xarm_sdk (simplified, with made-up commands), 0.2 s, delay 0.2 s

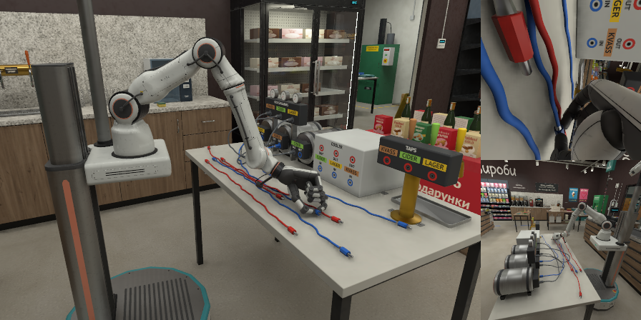R 661 -355 816, 10 -80 -60, 99 12 1, 0, tips 24 56 154, 25 87 157, 9 62 91, -14 59 82, -30 59 74. Base. Camera 108 -1267 1362, 27 91 -32, 96 -29 -1
arm.set_servo_cartesian([660.8, -355.4, 815.5, 179.4, 53.4, 96.2])
arm.set_gripper_position(0)
arm.move_thumb(23.7, 55.6, 153.6)
arm.move_index(25.2, 87.3, 156.6)
arm.move_middle(9.0, 61.9, 91.3)
arm.move_ring(-13.7, 58.6, 81.5)
arm.move_little(-30.5, 58.6, 73.9)
base.move(0.0, 0.0, 0.0)

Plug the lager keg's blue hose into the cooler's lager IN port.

arm.set_servo_cartesian([660.9, -355.2, 844.5, 179.9, 53.6, 96.7])
arm.move_thumb(28.4, 81.2, 137.5)
arm.move_index(31.0, 58.9, 139.2)
arm.move_middle(9.0, 64.1, 89.0)
arm.move_ring(-14.8, 60.7, 79.2)
arm.move_little(-30.2, 58.9, 73.0)
